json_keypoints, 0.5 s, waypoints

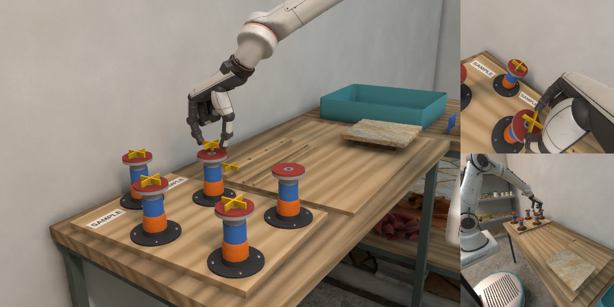R 744 117 997, 0 1 -100, 100 -10 0, 32, tips 21 30 177, 22 102 178, 9 64 89, -15 60 80, -31 59 72. Base. Camera 151 1050 1355, 47 -81 -34, -87 -49 -4
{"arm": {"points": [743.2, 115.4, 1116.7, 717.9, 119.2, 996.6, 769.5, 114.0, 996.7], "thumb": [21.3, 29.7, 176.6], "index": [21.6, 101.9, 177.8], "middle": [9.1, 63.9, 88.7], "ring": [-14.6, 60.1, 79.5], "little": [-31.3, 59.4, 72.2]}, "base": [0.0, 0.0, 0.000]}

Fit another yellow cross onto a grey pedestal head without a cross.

{"arm": {"points": [743.4, 116.5, 1107.1, 725.5, 119.4, 987.0, 762.1, 115.9, 987.1], "thumb": [21.6, 40.3, 174.2], "index": [22.7, 91.1, 175.9], "middle": [9.2, 63.9, 88.6], "ring": [-14.8, 60.6, 79.1], "little": [-30.7, 59.3, 72.3]}}
